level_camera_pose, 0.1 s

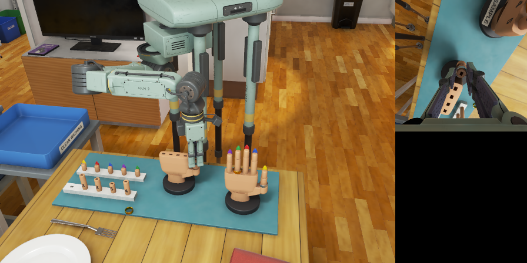R -30 689 886, 1 100 1, 19 1 -98, 23. Base. Camera 1622, -2 55 83, 100 3 0
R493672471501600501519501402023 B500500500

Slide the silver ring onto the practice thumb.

R493675471501600501519500402014
